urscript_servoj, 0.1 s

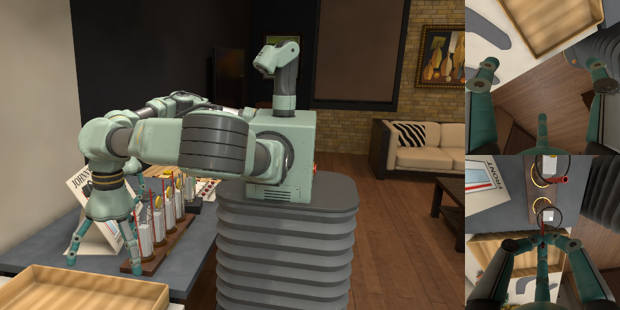R joints 102 1 -101 77 -99 100 71, 478 70 226, -14 1 -99, -86 49 13, 1, tips 0 -8 146, 8 4 146, -8 4 146. L joints 1 110 0 124 -102 96 -87, 320 439 272, 0 0 -100, 0 -100 0, 142, tips 0 82 147, 71 -41 147, -71 -41 147. Torso joints 440. Base. Camera -65 1047 670, 21 -94 -26, -97 -22 1
servoj([1.7757, 0.0147, -1.7690, 1.3353, -1.7307, 1.7539, 1.2381]) # right
rq_move(252) # right
set_thumb([0.000, -0.008, 0.146]) # right
set_index([0.008, 0.004, 0.146]) # right
set_middle([-0.008, 0.004, 0.146]) # right
servoj([0.0213, 1.9138, 0.0031, 2.1665, -1.7793, 1.6780, -1.5117]) # left
rq_move(0) # left
set_thumb([0.000, 0.082, 0.147]) # left
set_index([0.071, -0.041, 0.147]) # left
set_middle([-0.071, -0.041, 0.147]) # left
set_torso([0.440])
set_base([0.000, 0.000, 0.0000])

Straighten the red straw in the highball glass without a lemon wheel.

servoj([1.7767, 0.0136, -1.7682, 1.3354, -1.7302, 1.7547, 1.2390]) # right
rq_move(255) # right
set_thumb([0.000, -0.002, 0.143]) # right
set_index([0.001, 0.000, 0.142]) # right
set_middle([0.000, 0.000, 0.142]) # right
set_base([0.000, 0.000, -0.0002])
